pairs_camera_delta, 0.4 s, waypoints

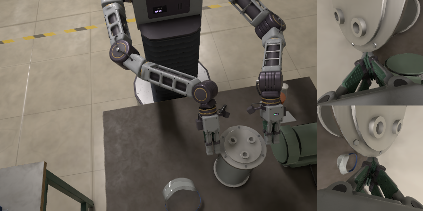R 208 169 1021, 18 95 26, 5 26 -97, 0. L 433 131 1025, 13 95 28, -4 -28 96, 0. Camera 1294, -9 -51 -86

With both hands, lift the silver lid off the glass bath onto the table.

R: position x=+18 y=-8 z=-6 rotation rx=-0.1 ry=+0.2 rz=-1.1 grip=+1 | L: position x=-19 y=-1 z=-7 rotation rx=+0.0 ry=+0.1 rz=+1.2
